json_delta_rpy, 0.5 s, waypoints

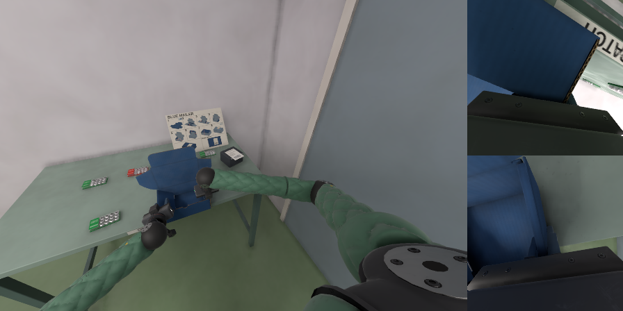R 699 -108 871, 33 0 -94, 2 -100 0, 9. L 699 105 916, 94 -7 -34, -2 97 -25, 42. Base. Camera 141 -32 1528, 75 -31 -58, -38 -93 0

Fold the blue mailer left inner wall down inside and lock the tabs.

{"right": {"position": {"x": 0.0, "y": 0.5, "z": -3.5}, "rotation": {"roll": 0.3, "pitch": -1.2, "yaw": 0.0}, "grip": 0.06}, "left": {"position": {"x": -4.5, "y": 4.8, "z": -18.0}, "rotation": {"roll": 9.8, "pitch": 16.4, "yaw": -1.6}, "grip": 0.30}, "base": {"forward": 0.0, "left": -0.1, "turn_left": 0.0}}
